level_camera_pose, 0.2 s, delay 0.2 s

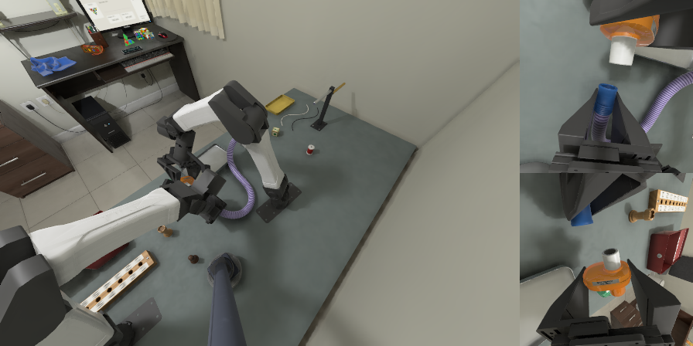R -277 560 328, -34 79 -52, -44 -62 -65, 67. L -209 584 282, -4 93 36, 60 -27 75, 29. Camera 633, 0 83 56, 100 0 0
R431640332466579448456438435067 L448646320496593536560473575029

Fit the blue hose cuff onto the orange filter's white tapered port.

R431640332466579449456438435062 L446642321487590542557472578024
